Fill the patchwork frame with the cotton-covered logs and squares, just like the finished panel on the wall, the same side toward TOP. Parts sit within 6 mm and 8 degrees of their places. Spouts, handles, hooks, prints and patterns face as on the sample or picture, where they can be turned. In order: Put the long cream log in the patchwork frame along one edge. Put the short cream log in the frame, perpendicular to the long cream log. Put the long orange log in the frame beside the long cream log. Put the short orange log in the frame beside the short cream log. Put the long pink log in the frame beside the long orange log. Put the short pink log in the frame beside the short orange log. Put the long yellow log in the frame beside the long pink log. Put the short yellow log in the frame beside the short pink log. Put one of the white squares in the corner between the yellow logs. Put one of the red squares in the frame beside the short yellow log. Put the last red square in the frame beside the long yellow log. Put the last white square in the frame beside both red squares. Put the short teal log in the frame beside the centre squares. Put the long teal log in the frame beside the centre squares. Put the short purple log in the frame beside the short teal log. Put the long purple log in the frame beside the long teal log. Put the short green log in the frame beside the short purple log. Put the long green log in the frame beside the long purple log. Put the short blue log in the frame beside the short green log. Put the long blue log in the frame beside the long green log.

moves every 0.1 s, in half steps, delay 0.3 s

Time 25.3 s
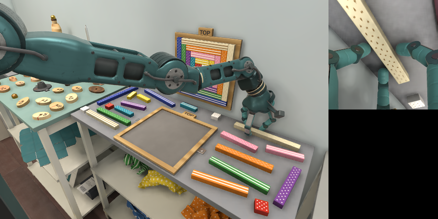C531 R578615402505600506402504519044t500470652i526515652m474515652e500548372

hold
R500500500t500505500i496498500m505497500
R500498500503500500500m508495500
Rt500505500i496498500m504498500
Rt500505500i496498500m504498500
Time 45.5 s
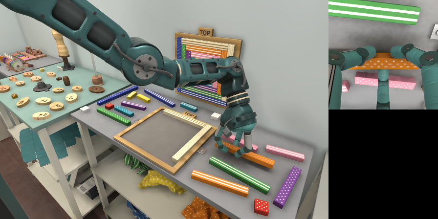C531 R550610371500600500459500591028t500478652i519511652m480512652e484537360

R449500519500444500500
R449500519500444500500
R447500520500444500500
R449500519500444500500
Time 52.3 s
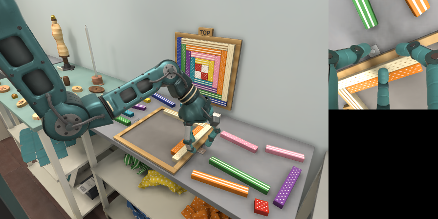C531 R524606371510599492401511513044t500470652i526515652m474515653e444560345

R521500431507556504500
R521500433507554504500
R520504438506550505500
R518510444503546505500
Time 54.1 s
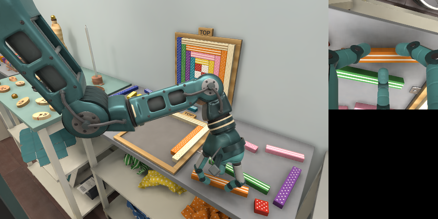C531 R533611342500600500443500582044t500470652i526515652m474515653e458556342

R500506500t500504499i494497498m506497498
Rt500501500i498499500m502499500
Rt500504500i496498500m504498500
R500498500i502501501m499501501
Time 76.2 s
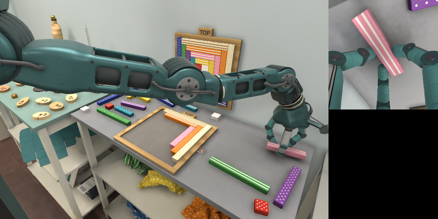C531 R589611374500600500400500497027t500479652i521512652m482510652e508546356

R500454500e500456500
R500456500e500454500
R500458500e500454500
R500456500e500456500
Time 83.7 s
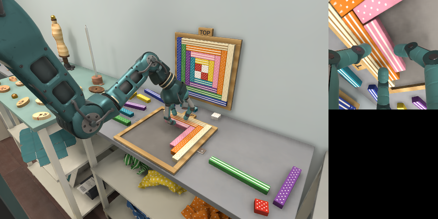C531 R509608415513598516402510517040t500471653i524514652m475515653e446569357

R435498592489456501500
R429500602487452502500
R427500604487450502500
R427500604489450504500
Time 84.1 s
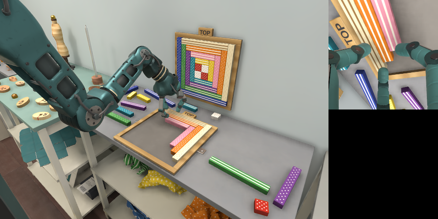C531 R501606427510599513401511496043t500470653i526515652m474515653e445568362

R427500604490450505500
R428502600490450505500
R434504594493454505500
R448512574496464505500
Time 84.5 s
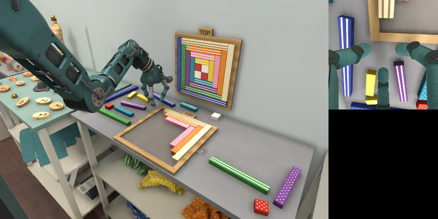C531 R485606449505600506409507459043t500470653i526515652m474515653e444563375

R465516552496474505500
R482514527
R494508510502496501500
hold
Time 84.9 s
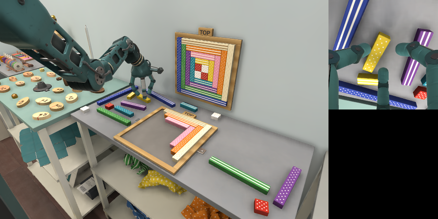C531 R472608466501600500425501433043t500470653i526515652m474515653e442554389

hold
hold
hold
R502504501
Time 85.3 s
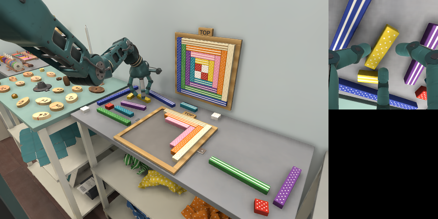C531 R470610469500600500428500430043t500470653i526515652m474515653e442551392

R502508501
R501516498
R501524498t500503500i498499500m503498500
R500522500t500509500i493496500m505497500
R500512500t500505500i491495500
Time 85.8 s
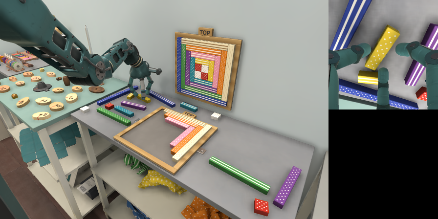C531 R470611469500600500428501431043t500470653i526515652m474515653e442551392

R500506500t500505500i496498500m505497500
Rt500501500i500500499m505497500
Rt500503499i497498499m503498499
R500502500t500506497i491495496m507496496
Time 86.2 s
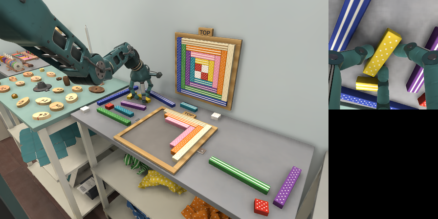C531 R470615469500600500428500431033t500476653i522512653m477513653e442551392

R500498500t500510496i487492495m510494494
R501490498m510494495
R501472498i490494496
R504456493500504500500i491494496
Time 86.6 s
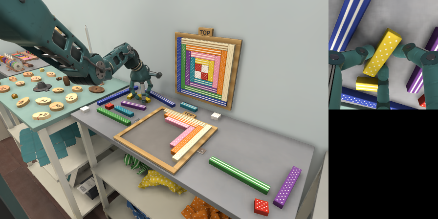C531 R470615469500600501428501431030t500476653i520512652m480512653e442551392

R511456475500514500500i491494496
R520468456499526502500
R531484434499540502500
R540494418500550500500
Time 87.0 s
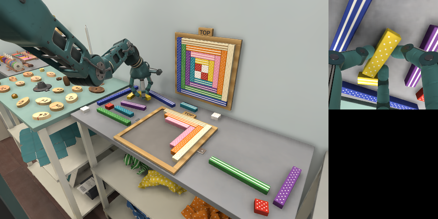C531 R471610468500600500427501431028t500477652i519511652m481511652e442552392

R542500409500554500500i491493495m508495496
R544500408499556502500t500510496i491493495m508494496
R544500408497556500500i491493495m508494496
R544500408497556500500t500509496i492493496m508494496
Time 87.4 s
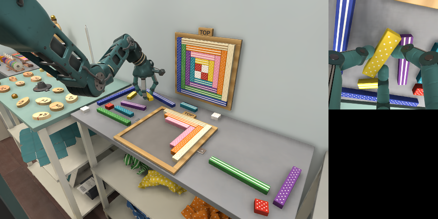C531 R477605455500600501411500454028t500477652i519511652m481511652e443557384

R542500409498556499500i492493496m508494496
R545500409498558499500i492493496m508494496
R544502408497556500500i492493496m508494497
R544502408499556502500i492493496m507494497
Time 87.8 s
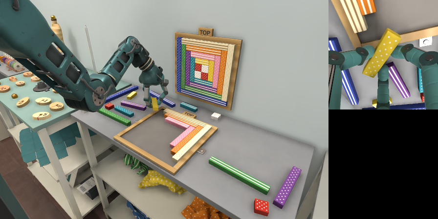C531 R486605436500600501400500493028t500477652i518511652m481511652e445563374

R543502412500554500500i492493496m507494497
R540506418498550499500i492492496m508494496
R531512434497540500500i492492496m508493496
R521518455497528500500i492492496m507493496
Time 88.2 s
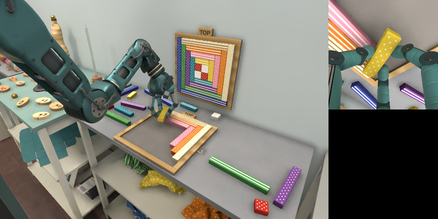C531 R496605416500600501406499535028t500477652i519511652m481511652e447566367

R511514475497514500500i492492496m507493496
R504508493500506500500i492492496m507493496
R500504500i492492496m507493497
Ri492492496m507493497
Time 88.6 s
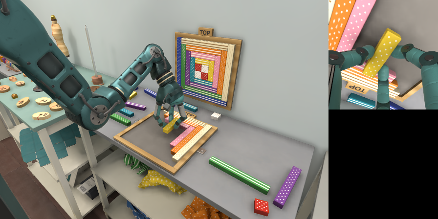C531 R503608402500600501421500561028t500477652i519511652m481511652e450567362

R500500500i492492496m507493497
Rt500510496i493492496m507493496
Ri493492496m507493496
Ri493491496m507493496
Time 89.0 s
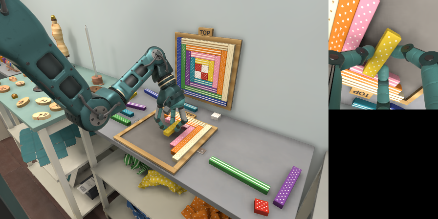C531 R503609401500600501423500564028t500477652i519511652m481511652e450567361

R500502500i493491496m506493497
R500508500498500499500i493491496m506493497
R500516497i493491496m506493497
R500520500i493491496m506493497
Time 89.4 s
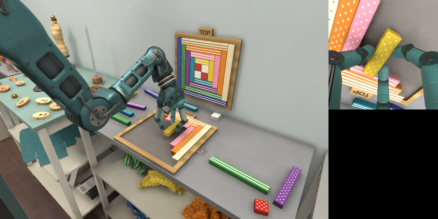C531 R503609401500600500423500563028t500477652i519511652m481511652e450567361

R500520500t500507497i495493497m505495497
R500514500t500502499i498498499m502498499
Rt500499500i501500500m499500500
Rt500499500i501501500m499501500
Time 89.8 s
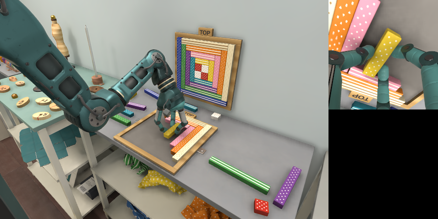C531 R503612401501600500423501563028t500477652i519511652m481511652e449567361

Rt500499500i502501500m498501500
Rt500498500i502501500m498501500
Rt500497500i503502500m497502500
Rt500497500
Ri503502500m498501500
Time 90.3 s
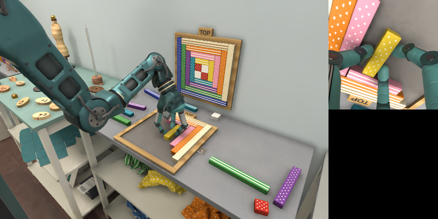C531 R503614401501600500423501563032t500475652i520512652m479512652e449568361

Rm498501500
hold
hold
R500500500498500499500
R499494502491500489500
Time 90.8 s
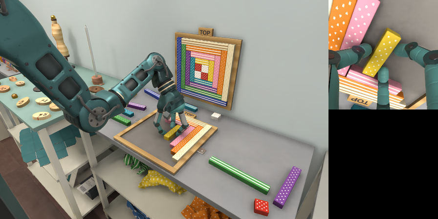C531 R503614401501600500423500563040t500471652i524514652m475514652e449568361

R496488502483500480500
R495488503482498478500
R496490505486498482500
R502494501492500491500
R510498495
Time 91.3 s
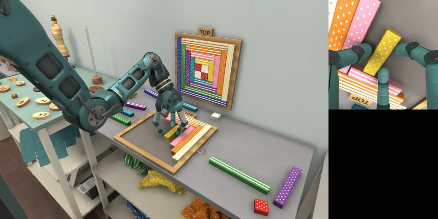C531 R503612400508599494423510563041t500471652i525514652m475514652e448568362

R520500486
R528500480
R524500481
R513500488
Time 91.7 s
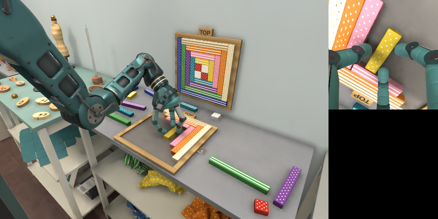C531 R504611400516598487424521562041t500471652i525514652m475514652e446567363

hold
R503500497498500499500
hold
hold
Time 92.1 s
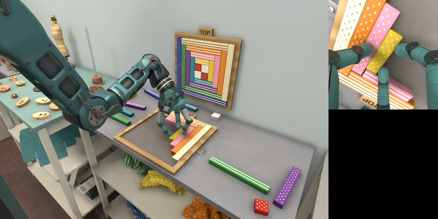C531 R508611397516598487424520562041t500471652i525514652m475515652e448567362

R499500502
R493500505
R492498506
R492494506
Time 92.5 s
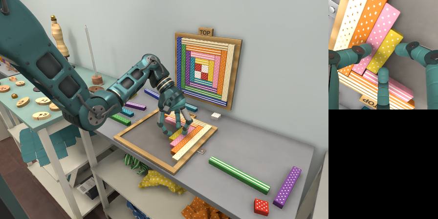C531 R508611397516598487424521562041t500471652i525515652m475515652e448567362

R495484506500498500500
R495478509499496502500
R485480526499488504500
R471486549500478506500t500499500i501501500m499501500
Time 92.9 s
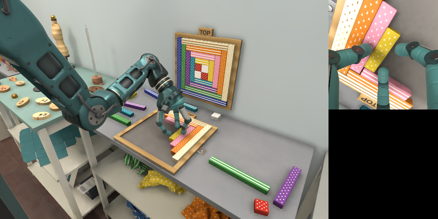C531 R507610398516598487424521562041t500471652i525514652m475515652e448567363

R455494575498466509500
R442498596498456511500t500499500
R437500605499450513500
R436502606501450511500
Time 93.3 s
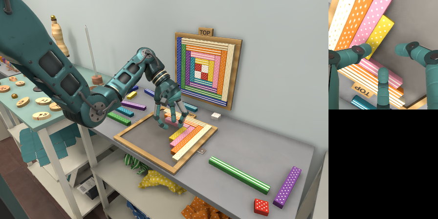C531 R504606404515598488419519555041t500471652i525514652m475515652e447567365

R436500606501450511500
R436500606502450510500
R435500608502450510500
R435500608502450510500
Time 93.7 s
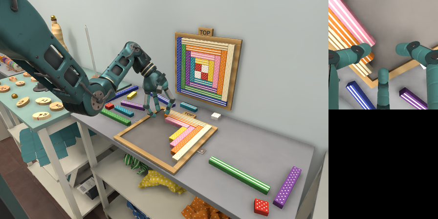C531 R490606425511599490403513523043t500470652i526515652m474515652e444563374

R435500608505448510500
R437500605505450510500
R439502603505450510500
R443506599506454508500
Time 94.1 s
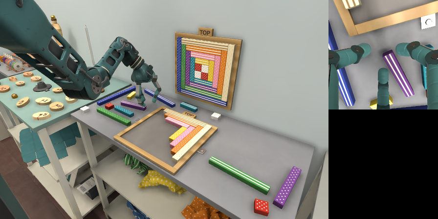C531 R476606448507600494401506486043t500470652i526515652m474515652e440557385

R455514578506464505500
R469518553505474504500
R483516528503486503500
R496508510
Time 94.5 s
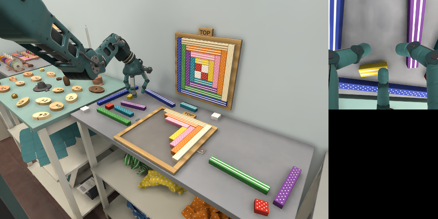C531 R462607470502600498413500451043t500470652i526515652m474515652e437547398

R502504501
hold
hold
hold
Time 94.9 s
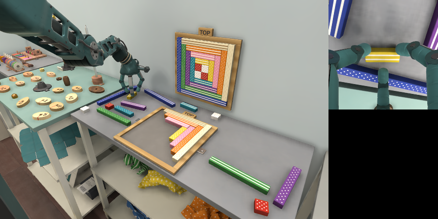C531 R458610478500600499419500441044t500470652i526515652m474515652e436540403

R502502501
R500504503
R499512504500502500500
R497520503t500503500i498499500m502499500
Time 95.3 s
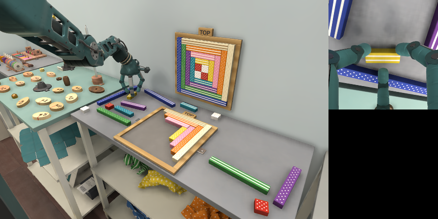C531 R458611478500600500419500441044t500470652i526515652m474515652e436540403

R499518502t500508500i493496500m507496500
R500514500t500501500i499499500m502499500
Rt500504499i494496498m506496498
Rt500504500i497498500m503498500
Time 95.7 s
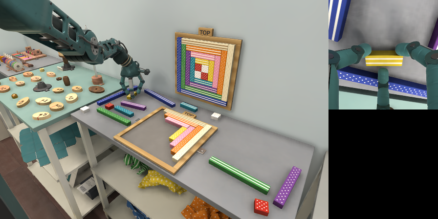C531 R457614478500600499419500442041t500472652i525515652m474515652e436537405

Rm504498500
Ri502501501m499501501
Rt500502499i498499499m503499499
Rt500505497i493496497m507496497
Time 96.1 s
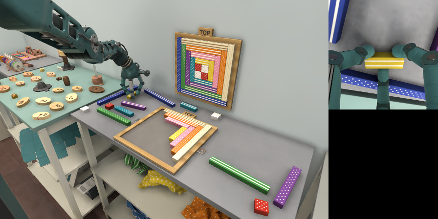C531 R458615478500600500419500442032t500476652i521512652m479512652e437536406

Rt500508496i489494495m511493495
hold
Rm511494495
R500490500e500498494
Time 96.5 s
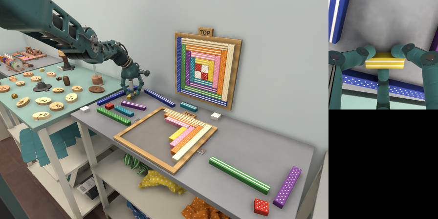C531 R458615478500600500419500442029t500478652i519511652m479512652e437536406

R500474500e500486494
R500458500e499478492
R501454498e499472492
R500458497e500468494
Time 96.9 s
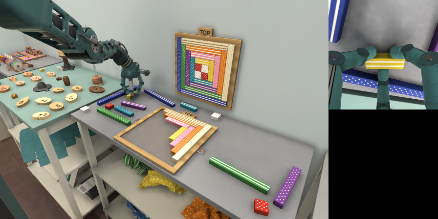C531 R457613479500600500419500442027t500479651i518510651m479512652e437536406

R500462500e500462497
R500466500e500462500
R500466500e500462500
R500472500e500458503
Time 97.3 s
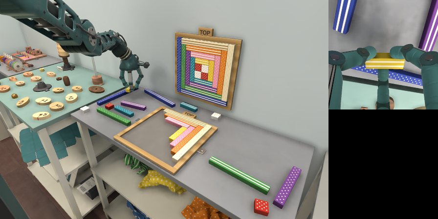C531 R458604478500600500419500442027t500479651i518510651m479512652e436530405

R500484500e500462506
Re500478503
hold
hold
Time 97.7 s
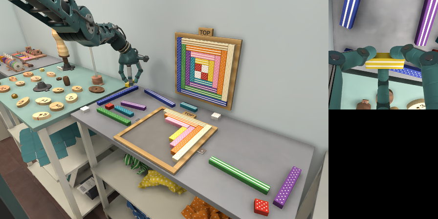C531 R458598478500600499419500442027t500479651i518510651m479512652e436522405

hold
R502498494502504501500
R508500485502510501500
R518500468500522500500
R528500450500534500500
